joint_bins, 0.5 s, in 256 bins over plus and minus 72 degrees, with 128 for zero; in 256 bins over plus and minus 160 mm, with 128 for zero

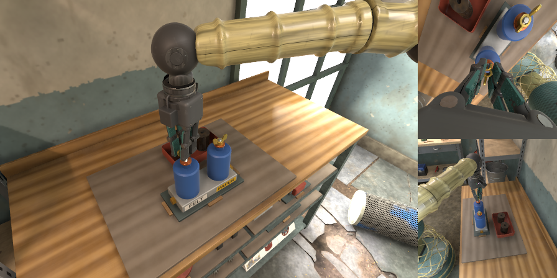R joints 124 13 79 94 -56 -84 -49, 643 182 217, -1 0 -100, -81 -58 1, 15. Torso joints 470. Camera 246 272 593, 71 -27 -65, -35 -94 1

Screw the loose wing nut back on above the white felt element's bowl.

127 128 127 129 127 129 127 22 128
